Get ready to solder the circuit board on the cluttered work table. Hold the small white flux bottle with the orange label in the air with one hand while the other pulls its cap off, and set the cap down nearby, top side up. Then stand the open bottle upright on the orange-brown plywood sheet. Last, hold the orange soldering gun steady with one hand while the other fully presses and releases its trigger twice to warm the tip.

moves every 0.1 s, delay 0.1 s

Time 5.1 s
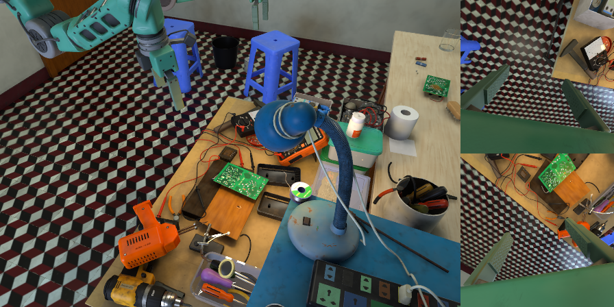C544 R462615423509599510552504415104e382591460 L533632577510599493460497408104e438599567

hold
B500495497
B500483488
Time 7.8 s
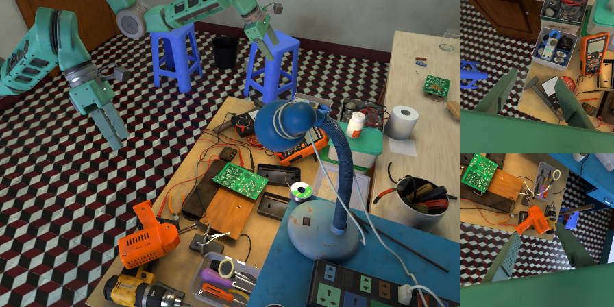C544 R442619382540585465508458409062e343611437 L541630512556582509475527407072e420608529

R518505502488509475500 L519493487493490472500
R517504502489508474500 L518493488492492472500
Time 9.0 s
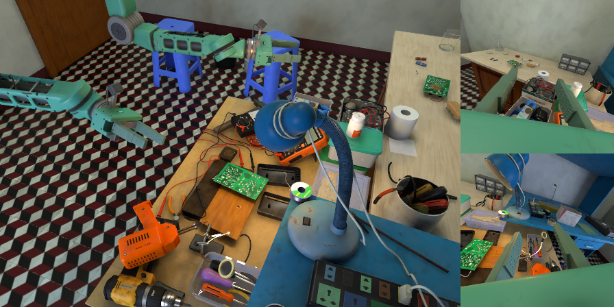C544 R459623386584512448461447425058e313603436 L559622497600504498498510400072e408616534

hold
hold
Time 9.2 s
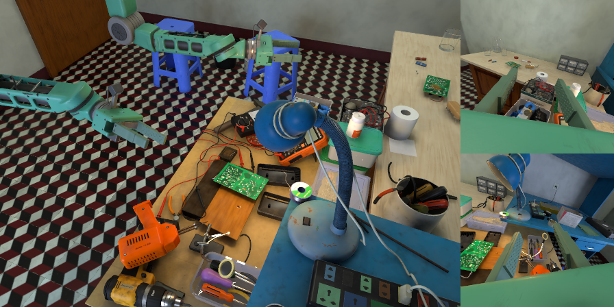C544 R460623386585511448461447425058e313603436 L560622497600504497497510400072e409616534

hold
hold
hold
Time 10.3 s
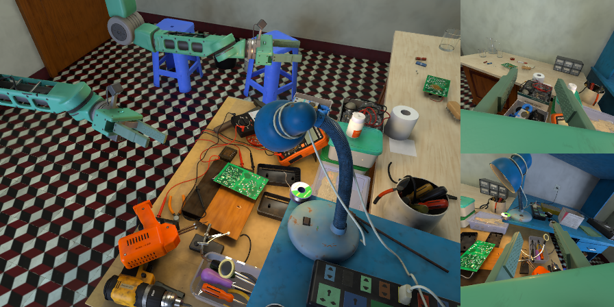C544 R460622387586510450462448424058e313603436 L560620495600501492492509401072e408617534

R507495511500493498500 L492485463500522493500
R508494515499491498500 L488486460500525493500
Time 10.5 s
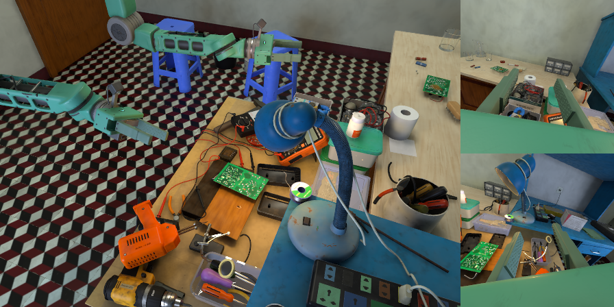C544 R461621389588509453464448422055e314603437 L559617488598497480480509402068e408617534

R509494517499490497500 L485493459501526496500
R509494520500489497500 L488500460502526500500
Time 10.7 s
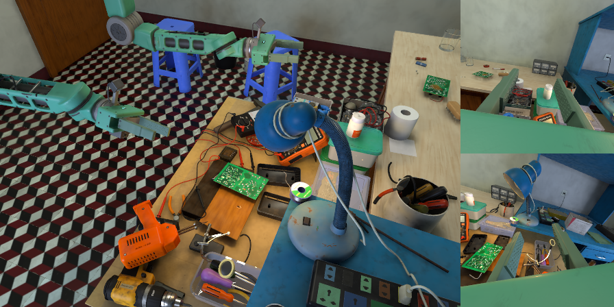C544 R463620392591507459469448420055e314603437 L556615480593492463464511407068e408616533

R509494521500488497500 L502513466505521508500
R509494522500487497500 L520525473509516515500
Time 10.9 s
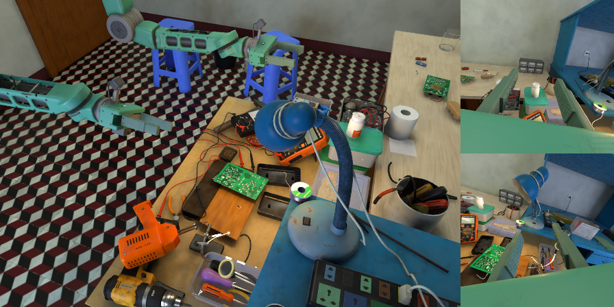C544 R465619396594506466473449418055e314603438 L554615473585494448449512415068e409614532

R508495523500487498500 L535533480512511520500
R507496525500487498500 L542537484513508522500e555487485
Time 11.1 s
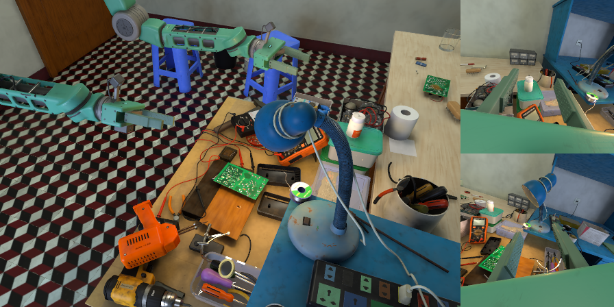C544 R466618400597504474480449416055e314603439 L559621468580507440440511421068e415611530

R504497525500487499500 L543539487513506523500
R503498524500488499500 L543540488514505523500
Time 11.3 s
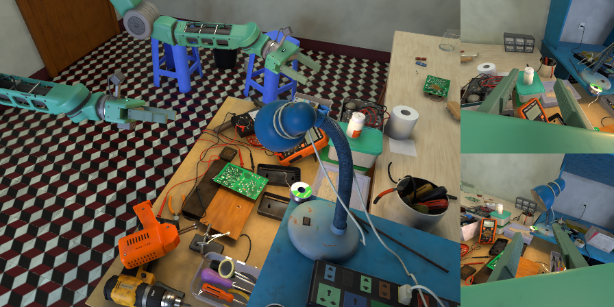C544 R467617405598503482486449415055e314603439 L568628465575523438435509425068e425608527

R503498521500489499500 L542537488513504522500
R502500520500489499500 L540538486512504520500
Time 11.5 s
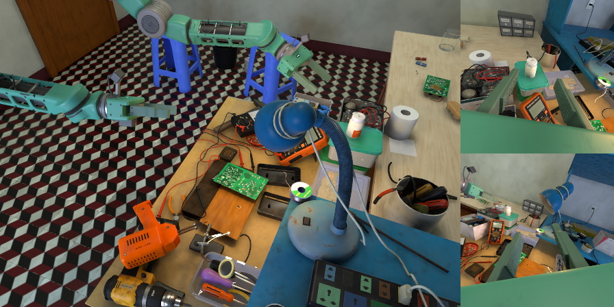C544 R468617410599502490493449414055e314603440 L576636462568540438431506428068e438606524

R501500516500491500500 L535537483509503515500
R500501513500493500500 L529534481506502510500
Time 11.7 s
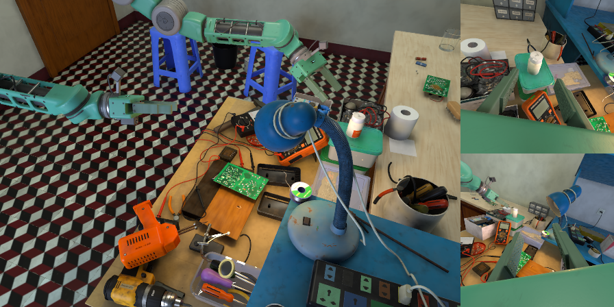C544 R468617414600502497498449414055e314603440 L584643460560552440428502430068e451602521

R499500511500494500500 L519527483503501505500
R499501509500495500500 L512520487
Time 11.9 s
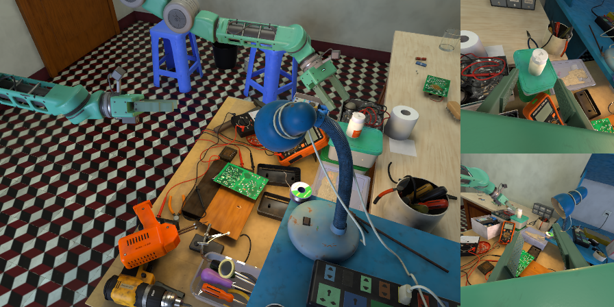C544 R468617416600502501502450414055e315603441 L590649456556558441427500431068e461599518

R499500506 L506511493
L502505497
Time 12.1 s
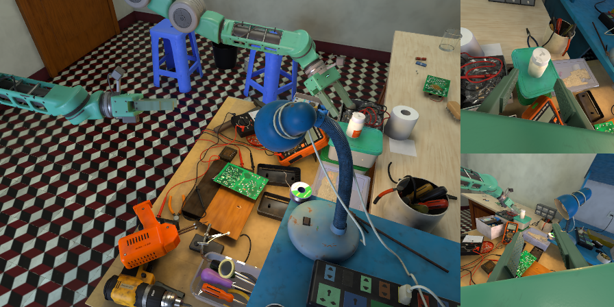C544 R468617418600502504505449414055e315603441 L592652454556558441427500431068e466597516

L500501499
hold
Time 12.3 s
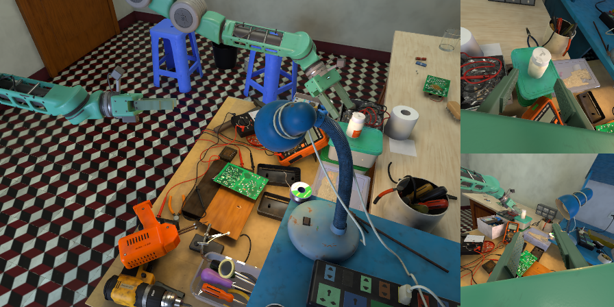C544 R468617418600502505505449414055e315603441 L592653453556558441427500431068e467597516

hold
L504503496
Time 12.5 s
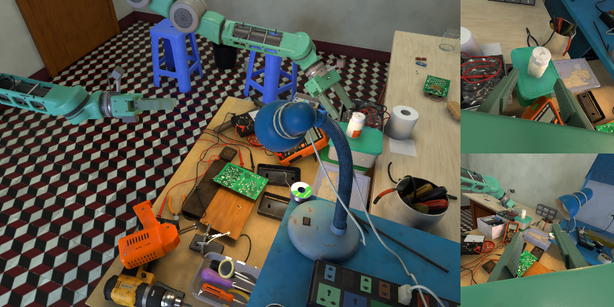C544 R468617418600502505505449414055e315603441 L592653453556558441427500431068e467597516

L508508492
L512513487
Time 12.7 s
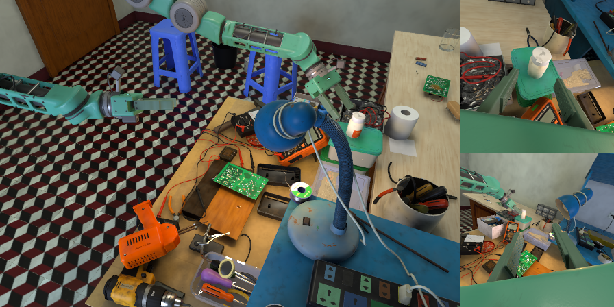C544 R468617418600502505505449414055e315603441 L593654452556558441427500431068e468597515

L515516484501500500500
L517518482
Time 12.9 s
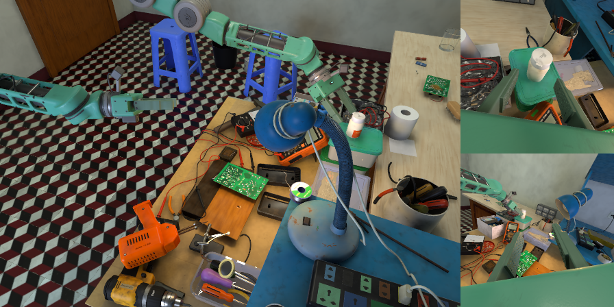C544 R468617418600502505505449414055e315603441 L595656450556558441427500431068e471596514

L517517482
L514514485
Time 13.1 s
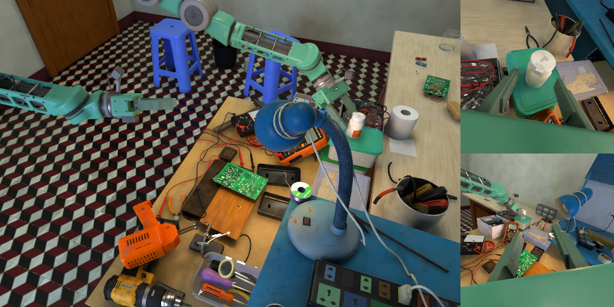C544 R468617418600502505505449414055e315603441 L599660446556559441427500431068e476594511

L510511489
L506506495
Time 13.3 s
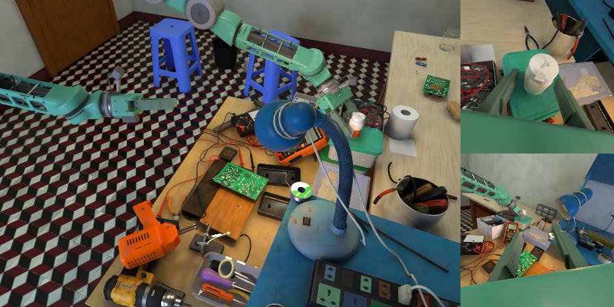C544 R468617418600502505505449414055e315603441 L601662443556559441427500431068e482591509

L502503498
hold
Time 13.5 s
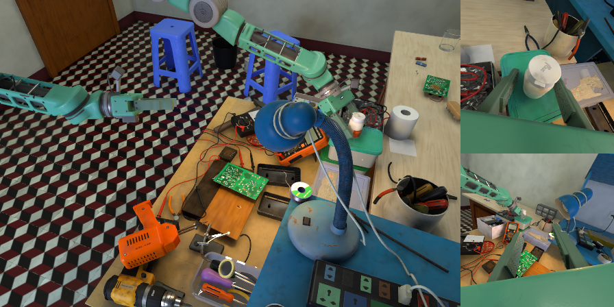C544 R468617418600502505505449414055e315603441 L602663442556559441427500431068e484590507

hold
hold
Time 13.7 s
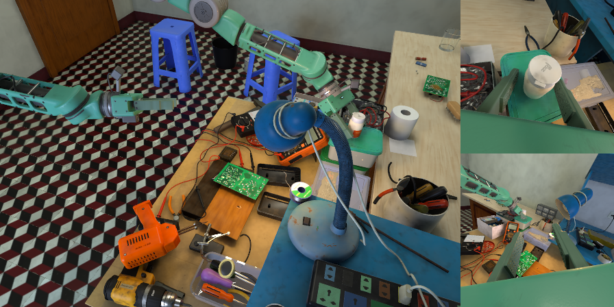C544 R468617418600502505505449414055e315603441 L602664442556559441427500431068e484590507

L500500500500500500468
hold
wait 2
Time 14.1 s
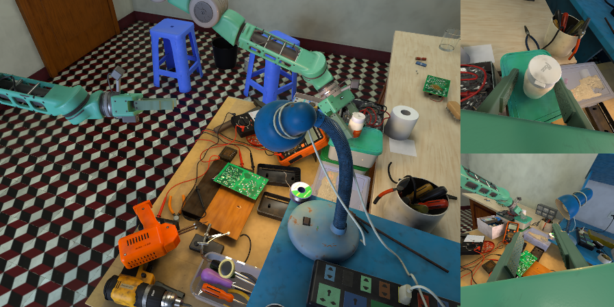C544 R468617418600502505505449414055e315603441 L602664442556559441427500431068e484590507

hold
hold
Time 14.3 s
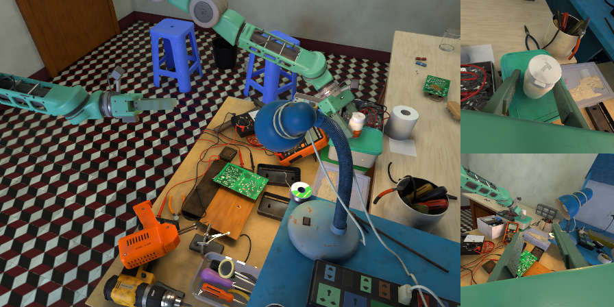C544 R468617418600502505505449414055e315603441 L602664442556559441427500431057e484590507

hold
hold
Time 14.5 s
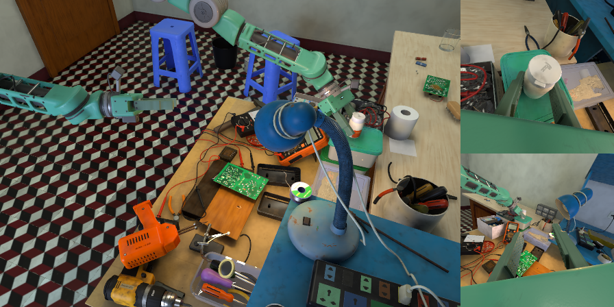C544 R468617418600502505505449414055e315603441 L602664442556559441427500431042e484590507

hold
hold
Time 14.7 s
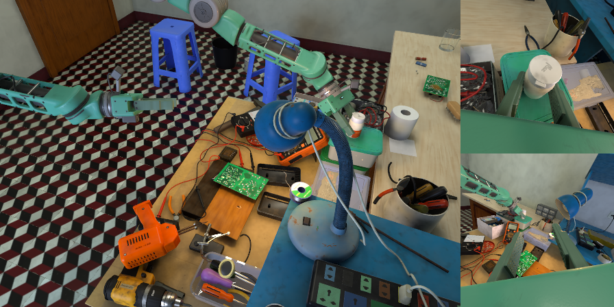C544 R468617418600502505505449414055e315603441 L602664442556559441427500431042e484590507

hold
hold
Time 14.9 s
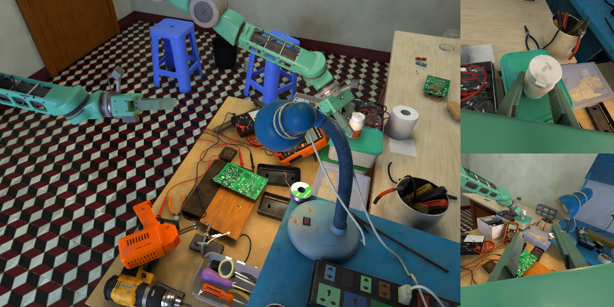C544 R468617418600502505505449414055e315603441 L602664442556559441427500431041e484590507

L499496501
L498488502
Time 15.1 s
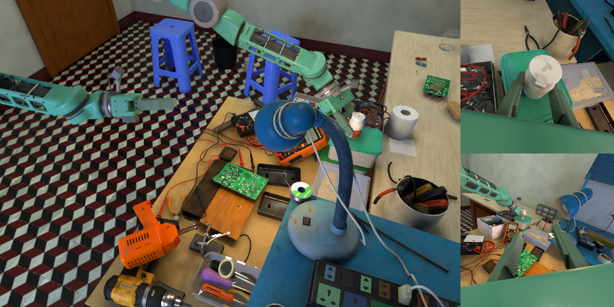C544 R468617418600502505505449414055e315603441 L602664442556559441427500431041e484590507

L492481508500503500500
L482476517500507500500
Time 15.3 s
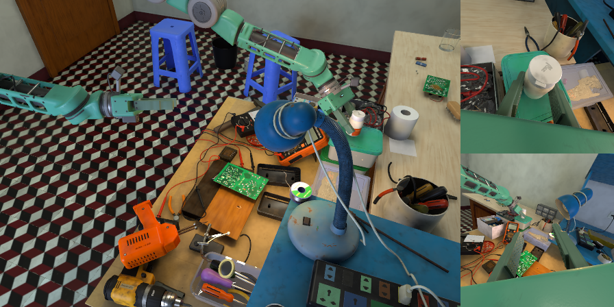C544 R468617418600502505505449414055e315603441 L602661443556559441427500431041e483590508

R501501501501499501500 L471479527500513501500
R503504501501498504500 L461484533500517501500
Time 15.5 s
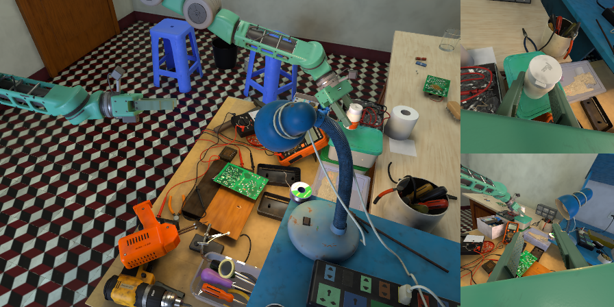C544 R468617418600502505505449414055e315603441 L598656446553559439424500435041e479592510

R507507500501496507500 L454491530499520500500
R510511498500494510500 L449495520499521500500
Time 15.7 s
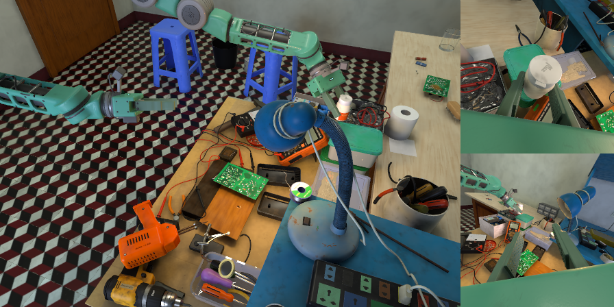C544 R469618418600505507508450414055e315603442 L590653453545559433417500445041e473595515

R512515498501492513500 L444500505499521500500
R513517497501492516500 L442503490500520500500
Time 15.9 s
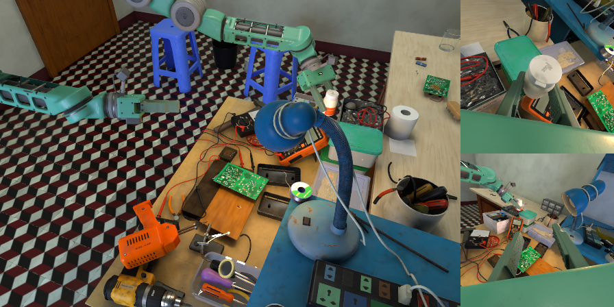C544 R471620418599512511516451414055e319605443 L580653457535559427410500457041e467598519

R514518497501491518500 L440507479500519500500
R514519496501491518500 L440508473500518501500
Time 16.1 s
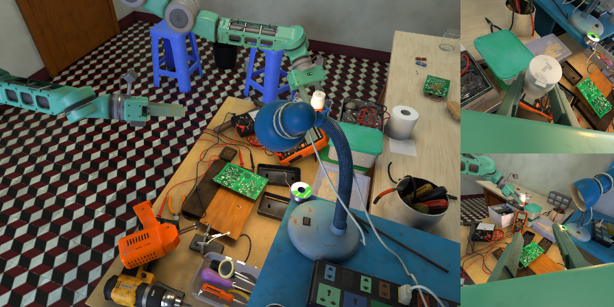C544 R474623418596522517526454415055e324607443 L568653454526559424405501468041e462599520

R513519497502491518500 L442509471499517501500
R513518498502491518500 L442508471499516500500
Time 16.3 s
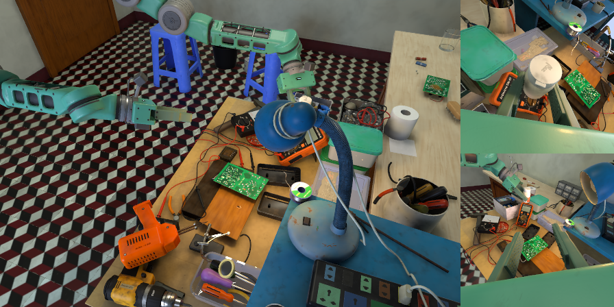C544 R476627417591533523536458417055e331611442 L557655449517559421402500479041e457601520

R513517498501490518500 L441509471499516500500
R512518497501490518500 L441508471499516501500
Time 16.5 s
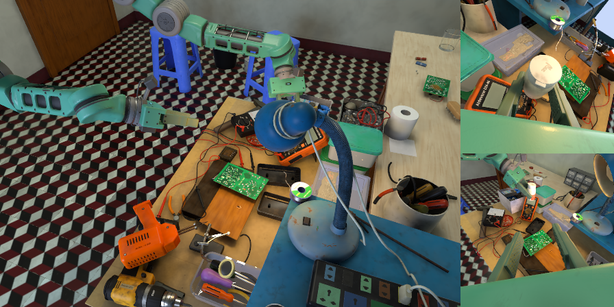C544 R479631417585544529546464419055e338614439 L546657444509559420401500489041e452602520

R511518497501490518500 L442509472500517501500
R511517497501491517500 L443508473500517500500
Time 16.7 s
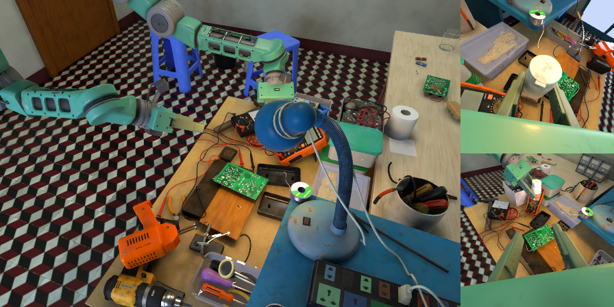C544 R481634416577553535555471422055e346616435 L534658438500559419400500500041e448603520

R511517497501491517500 L442509473500517500500
R511517498501490518500 L441509473499516501500e486506500
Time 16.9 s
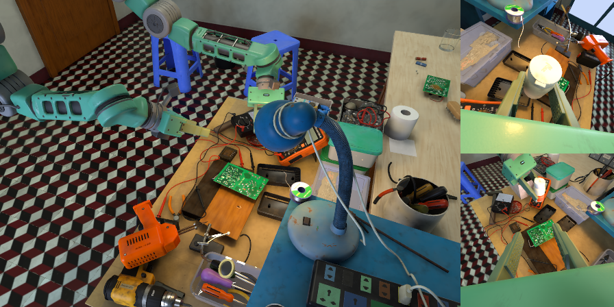C544 R483638415568561540563478425055e354617432 L523660433491559420401500511041e444604520

R510515497501490517500 L444508475499515501500e488506500
R510513497501491516500 L448508477499514500500
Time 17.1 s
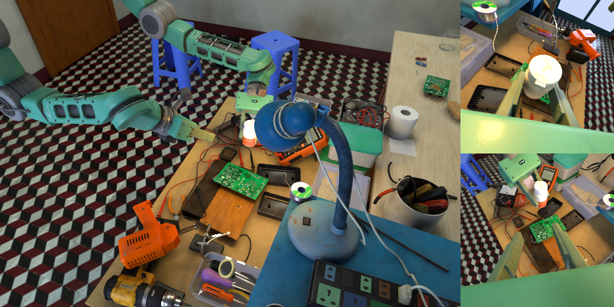C544 R485641415558569545570487430055e363618427 L512661427483559421402500521041e441604520

R507511497501493513500 L457506481500512500500
R505508499500495510500 L467505486500509501500
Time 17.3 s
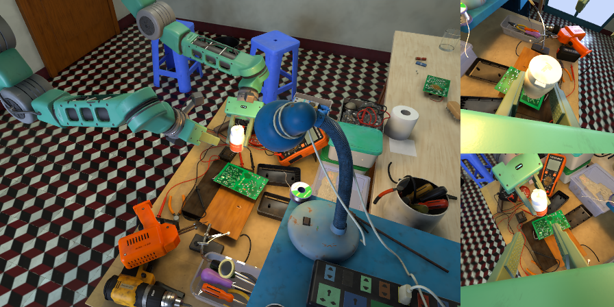C544 R488643414548573548575495434055e371617423 L502663423476559423405500530041e439605520

R503505499500497506500 L480502491500506501500
L491502496
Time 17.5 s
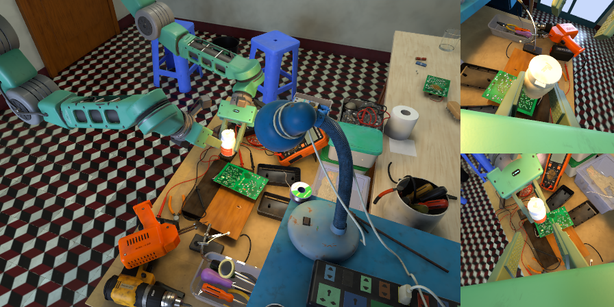C544 R488645414542576550577500436055e377616421 L497664420471559424406500535041e438606520

hold
hold
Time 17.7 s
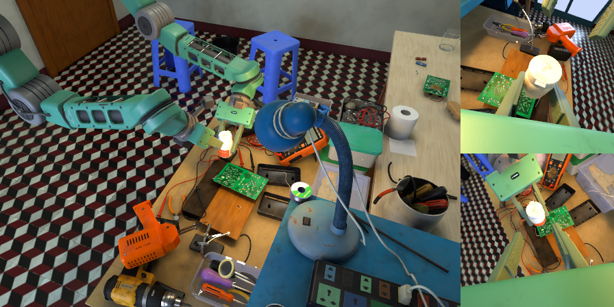C544 R489645414540577550577501437055e378615420 L495664420470559425407500537041e438606519

hold
R500500500
hold
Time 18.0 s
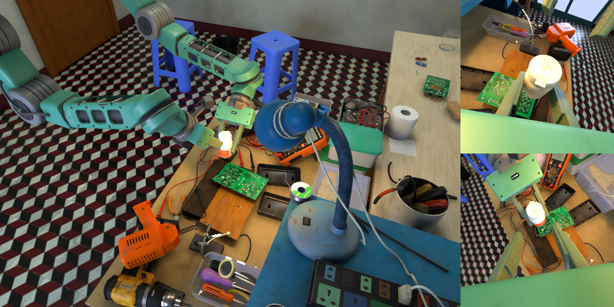C544 R489645414541577550577500437055e378615420 L495664420470559425407499537041e438606519

R500501501
hold
hold
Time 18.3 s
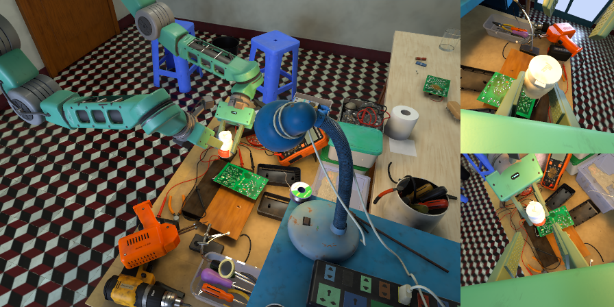C544 R489645414541577550577500437055e378615420 L495664420470559425407499537041e438606519

hold
R504500504
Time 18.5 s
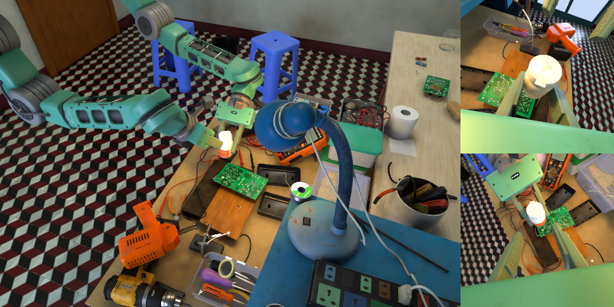C544 R489645414541577550577500437055e378615421 L495664420470559425407499537041e438606519

R509501510
R516503518
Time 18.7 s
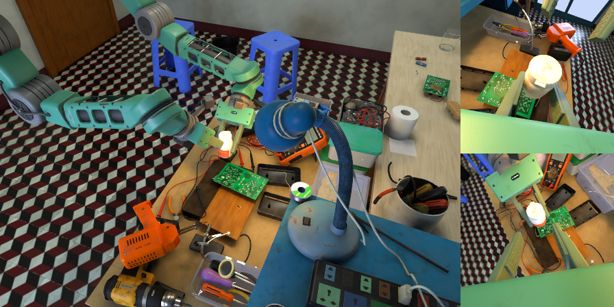C544 R489645415541577550577500436055e378615421 L495664420470559425407499537041e438606519

R520504523
R520508524
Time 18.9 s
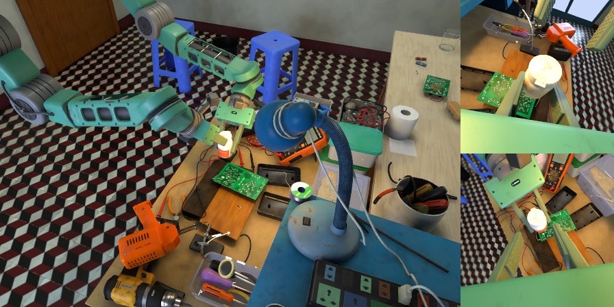C544 R493646419540577550577500437055e380615421 L495664420470559425407499537041e438606519

R518512521
R513514516
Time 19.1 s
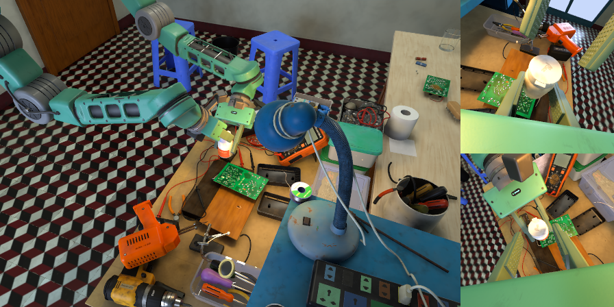C544 R497648423540577550577500437055e382615421 L495664420470559425407500537041e438606519

R509512510
R504507505
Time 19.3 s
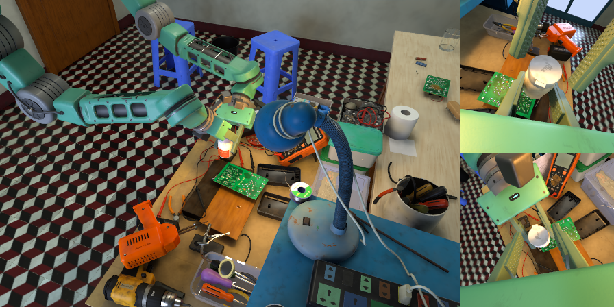C544 R499650426540577550577501437055e383615421 L495664420470559425407499537041e438606519

hold
R500500500
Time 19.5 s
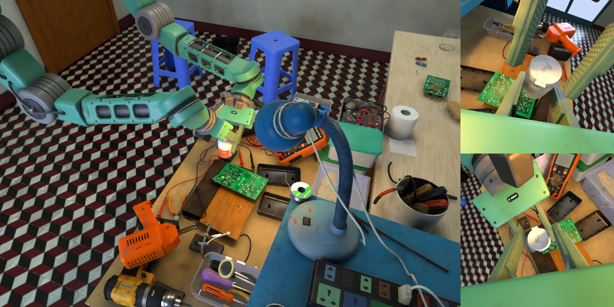C544 R500652427541577550577500437055e384615421 L495664420470559425407499537041e438606519

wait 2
R500500500500500499475
hold
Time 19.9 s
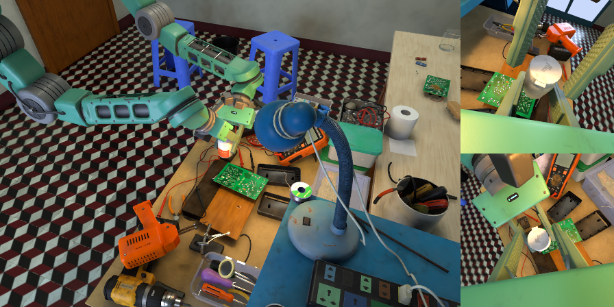C544 R500652427541577550577500437055e384615421 L495664420470559425407499537041e438606519

R500500500
hold
